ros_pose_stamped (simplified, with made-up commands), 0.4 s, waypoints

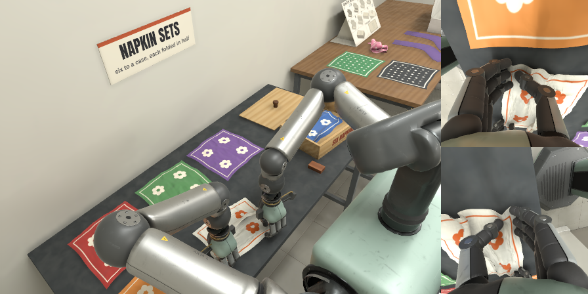R 393 -80 18, -1 0 -100, -98 18 1, 15, tips 0 -29 144, 23 1 147, 0 4 148, -23 5 147. L 428 113 19, 1 0 -100, 100 -6 1, 6, tips 0 9 146, 23 -14 147, 0 -14 147, -23 -8 146. Base. Camera -4 435 934, 59 -49 -64, -69 -72 -9
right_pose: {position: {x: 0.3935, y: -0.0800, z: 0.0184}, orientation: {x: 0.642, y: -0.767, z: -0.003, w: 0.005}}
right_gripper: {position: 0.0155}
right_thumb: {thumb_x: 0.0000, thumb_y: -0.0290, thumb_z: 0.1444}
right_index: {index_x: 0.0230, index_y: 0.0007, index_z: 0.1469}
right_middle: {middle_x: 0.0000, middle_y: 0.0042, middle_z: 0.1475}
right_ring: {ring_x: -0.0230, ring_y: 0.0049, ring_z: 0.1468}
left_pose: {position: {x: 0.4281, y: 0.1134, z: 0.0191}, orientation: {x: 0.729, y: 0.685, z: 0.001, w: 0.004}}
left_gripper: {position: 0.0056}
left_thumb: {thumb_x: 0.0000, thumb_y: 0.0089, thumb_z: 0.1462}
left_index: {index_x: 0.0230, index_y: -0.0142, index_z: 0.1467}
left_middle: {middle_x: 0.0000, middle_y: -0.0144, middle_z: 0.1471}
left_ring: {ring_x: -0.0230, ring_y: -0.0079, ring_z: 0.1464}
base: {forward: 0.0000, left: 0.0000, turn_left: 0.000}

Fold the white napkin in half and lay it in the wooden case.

right_pose: {position: {x: 0.3962, y: -0.0805, z: 0.0143}, orientation: {x: 0.641, y: -0.767, z: -0.001, w: 0.003}}
right_gripper: {position: 0.0026}
right_thumb: {thumb_x: 0.0000, thumb_y: -0.0210, thumb_z: 0.1434}
right_index: {index_x: 0.0230, index_y: -0.0038, index_z: 0.1447}
right_middle: {middle_x: 0.0000, middle_y: -0.0026, middle_z: 0.1444}
right_ring: {ring_x: -0.0230, ring_y: 0.0000, ring_z: 0.1449}
left_pose: {position: {x: 0.4261, y: 0.1140, z: 0.0140}, orientation: {x: 0.730, y: 0.684, z: -0.003, w: 0.000}}
left_gripper: {position: 0.0000}
left_thumb: {thumb_x: 0.0000, thumb_y: -0.0038, thumb_z: 0.1394}
left_index: {index_x: 0.0230, index_y: -0.0081, index_z: 0.1446}
left_middle: {middle_x: 0.0000, middle_y: -0.0073, middle_z: 0.1441}
left_ring: {ring_x: -0.0230, ring_y: -0.0016, ring_z: 0.1443}
base: {forward: 0.0000, left: -0.0002, turn_left: 0.000}
